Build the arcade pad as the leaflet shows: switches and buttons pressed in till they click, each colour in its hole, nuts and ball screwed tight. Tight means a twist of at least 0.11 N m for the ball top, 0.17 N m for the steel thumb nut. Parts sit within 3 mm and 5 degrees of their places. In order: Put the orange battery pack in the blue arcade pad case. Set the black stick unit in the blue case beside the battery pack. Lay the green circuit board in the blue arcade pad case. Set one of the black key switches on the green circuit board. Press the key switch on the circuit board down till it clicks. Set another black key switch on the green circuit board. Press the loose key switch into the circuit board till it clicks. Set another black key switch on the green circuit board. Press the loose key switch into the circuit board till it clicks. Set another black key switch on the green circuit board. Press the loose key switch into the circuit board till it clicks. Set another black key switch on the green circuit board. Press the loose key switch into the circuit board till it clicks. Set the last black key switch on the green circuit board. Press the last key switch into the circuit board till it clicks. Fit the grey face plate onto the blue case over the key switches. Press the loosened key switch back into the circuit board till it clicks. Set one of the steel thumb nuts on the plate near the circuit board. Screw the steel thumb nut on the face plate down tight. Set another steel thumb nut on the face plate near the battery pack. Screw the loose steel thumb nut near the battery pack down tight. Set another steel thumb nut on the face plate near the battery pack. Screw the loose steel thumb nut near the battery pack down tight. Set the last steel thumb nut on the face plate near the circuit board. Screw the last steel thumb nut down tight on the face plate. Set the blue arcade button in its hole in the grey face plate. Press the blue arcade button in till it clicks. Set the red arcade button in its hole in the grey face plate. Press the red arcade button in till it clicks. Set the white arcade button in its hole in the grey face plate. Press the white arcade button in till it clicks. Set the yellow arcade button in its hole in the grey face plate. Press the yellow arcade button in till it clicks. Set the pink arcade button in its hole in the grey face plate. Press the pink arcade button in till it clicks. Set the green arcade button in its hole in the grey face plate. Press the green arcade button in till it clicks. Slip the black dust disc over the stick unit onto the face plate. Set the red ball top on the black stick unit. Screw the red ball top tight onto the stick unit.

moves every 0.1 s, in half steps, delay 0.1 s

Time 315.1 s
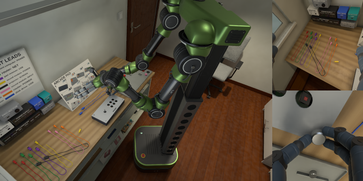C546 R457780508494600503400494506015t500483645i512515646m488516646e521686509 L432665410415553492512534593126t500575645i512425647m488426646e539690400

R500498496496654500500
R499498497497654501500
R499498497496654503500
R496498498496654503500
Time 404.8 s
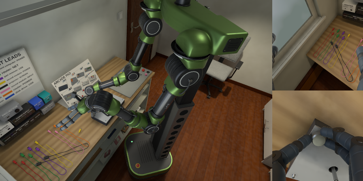C546 R425780448499600503488497599016t500482644i512512645m488517646e502690481 L422665362419553475494534594126t500575645i512425647m488426646e529690374

R506498501501528498500t500522489
hold
hold
Rt500521490m500478490
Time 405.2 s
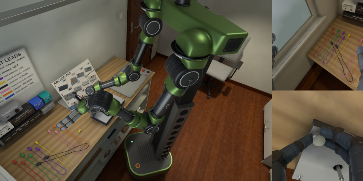C546 R425780448500600504500496600013t500484644i512512645m488517646e503690482 L422665362419553475494534594126t500575645i512425647m488426646e529690374

hold
hold
R506498501500520500500
R506498501500536500500
R506498501500536500500
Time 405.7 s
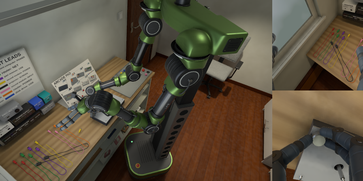C546 R425780448500600504505496600013t500484644i512511644m488517646e504690482 L422665362419553475494534594126t500575645i512425647m488426646e529690374

hold
R507498499500512500500
hold
Ri500490495m500476489
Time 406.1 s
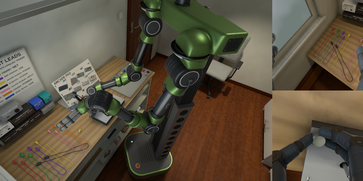C546 R425780449500600504517496598013t500484643i512510644m488518646e506691482 L422665362419553475494534594126t500575645i512425647m488426646e529690374

hold
Rt500516494i500492497m500482493
Rt500505498i500497499m500494498
R509496500t500499500i500501500m500501500
Rt500498500i500502500m500502500
R507492499t500497500i500503500m500503500
R508478502500498500500
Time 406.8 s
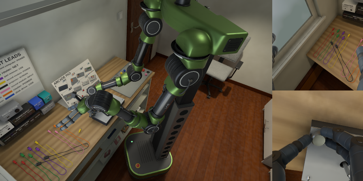C546 R425780449500600504518496598018t500481644i512513645m488520647e506691482 L422665362419553475494534594126t500575645i512425647m488426646e529690374

R510462511500494500500i500500499
R520460543500474500500t500501500
R529466578500452500500t500500501i500505501
R541480610498430499500t500498501i500507501
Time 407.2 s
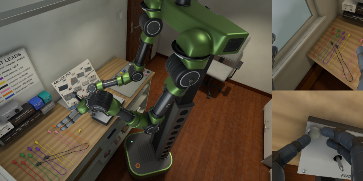C546 R427775452500600504511496599020t500481644i512514644m488522647e509691483 L422665362419553475494534594126t500575645i512425647m488426646e529690374

R551490630498418499500t500497501i500507502
R555496641499410497500
R556498644501408498500
R558500645500406500500i500501500
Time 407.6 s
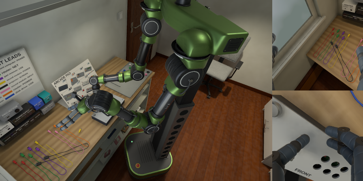C546 R434773472498600503468496595026t500478645i512521646m488522647e512692486 L422665362419553475494534594126t500575645i512425647m488426646e529690374

R558500645502406501500t500499501i500501500
R559500645507408508500
R559498645511408514500
R562498645516408514500
